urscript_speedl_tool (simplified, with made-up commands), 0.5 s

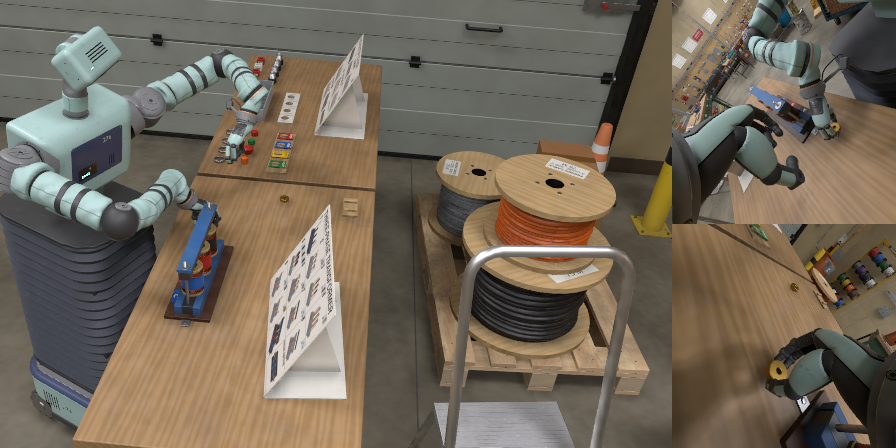R -321 1241 1715, 0 100 0, 90 0 43, 23, tips 13 21 104, 21 57 106, 6 57 105. L -234 1044 1779, 0 100 0, 33 0 94, 21, tips 14 -16 91, 14 -63 91, 6 -37 62. Base. Camera 2085, 3 58 82, 100 -6 0

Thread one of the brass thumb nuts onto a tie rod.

right: speedl(in_tool([0.000, 0.000, -0.058, 0.00, 0.00, 0.00]), a=5)
right: rq_move(227)
right: set_thumb([0.000, 0.000, 0.000])
right: set_index([0.000, 0.000, 0.000])
right: set_middle([0.000, 0.000, 0.000])
left: speedl(in_tool([0.000, 0.000, 0.000, 0.00, 0.00, 0.00]), a=5)
left: rq_move(188)
left: set_thumb([0.000, 0.000, 0.000])
left: set_index([0.000, 0.000, 0.000])
left: set_middle([0.000, 0.000, 0.000])
set_base([0.000, 0.000, 0.000])
